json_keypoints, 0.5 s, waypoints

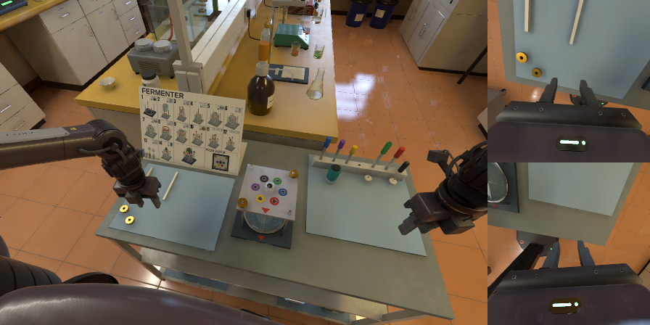R 431 -279 272, 0 0 -100, 36 -93 0, 34. L 372 412 114, 0 -1 -100, 24 -97 1, 44. Base. Camera 128 23 751, 60 18 -78, 29 -96 0
{"right": {"points": [430.2, -278.6, 392.0, 420.8, -253.4, 271.9, 440.3, -304.3, 272.1]}, "left": {"points": [372.3, 412.7, 234.1, 379.9, 381.1, 114.3, 364.5, 443.0, 114.0]}, "base": [0.0, 0.0, 0.000]}

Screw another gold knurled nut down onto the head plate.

{"right": {"points": [430.0, -278.1, 392.1, 420.7, -252.9, 272.1, 440.2, -303.8, 272.2]}, "left": {"points": [332.5, 498.0, 192.9, 357.0, 477.1, 73.0, 308.6, 518.6, 72.8]}, "base": [0.0, 0.1, 0.000]}
